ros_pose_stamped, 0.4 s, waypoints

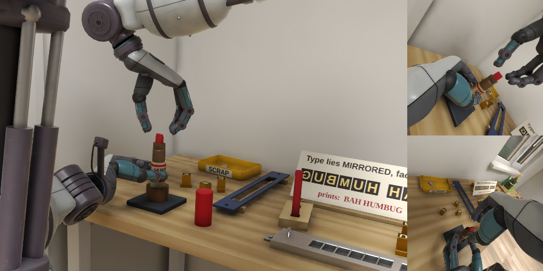R 520 175 186, 0 1 -100, 52 -85 0, 38, tips 21 29 153, 34 87 155, 9 88 154. L 510 182 77, 83 -53 -17, -53 -85 1, 27, tips 21 -33 153, 29 -80 155, 6 -81 154. Base. Camera -330 -309 366, 90 40 -20, 41 -91 5
right_pose: {position: {x: 0.5196, y: 0.1752, z: 0.1864}, orientation: {x: -0.962, y: -0.272, z: -0.003, w: 0.003}}
right_gripper: {position: 0.0379}
right_thumb: {thumb_x: 0.0215, thumb_y: 0.0292, thumb_z: 0.1529}
right_index: {index_x: 0.0336, index_y: 0.0873, index_z: 0.1545}
right_middle: {middle_x: 0.0091, middle_y: 0.0877, middle_z: 0.1544}
left_pose: {position: {x: 0.5099, y: 0.1822, z: 0.0768}, orientation: {x: 0.735, y: -0.210, z: 0.619, w: 0.181}}
left_gripper: {position: 0.0267}
left_thumb: {thumb_x: 0.0214, thumb_y: -0.0332, thumb_z: 0.1528}
left_index: {index_x: 0.0291, index_y: -0.0800, index_z: 0.1549}
left_middle: {middle_x: 0.0056, middle_y: -0.0806, middle_z: 0.1544}
base: {forward: 0.0000, left: 0.0000, turn_left: 0.000}

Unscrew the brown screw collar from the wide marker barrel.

right_pose: {position: {x: 0.5192, y: 0.1742, z: 0.1370}, orientation: {x: -0.962, y: -0.272, z: 0.002, w: 0.002}}
right_gripper: {position: 0.0400}
right_thumb: {thumb_x: 0.0211, thumb_y: 0.0288, thumb_z: 0.1531}
right_index: {index_x: 0.0340, index_y: 0.0871, index_z: 0.1548}
right_middle: {middle_x: 0.0091, middle_y: 0.0872, middle_z: 0.1543}
left_pose: {position: {x: 0.5103, y: 0.1823, z: 0.0768}, orientation: {x: 0.735, y: -0.210, z: 0.619, w: 0.182}}
left_gripper: {position: 0.0118}
left_thumb: {thumb_x: 0.0248, thumb_y: -0.0642, thumb_z: 0.1420}
left_index: {index_x: 0.0289, index_y: -0.0579, index_z: 0.1476}
left_middle: {middle_x: 0.0058, middle_y: -0.0702, middle_z: 0.1505}
base: {forward: -0.0001, left: 0.0000, turn_left: 0.000}
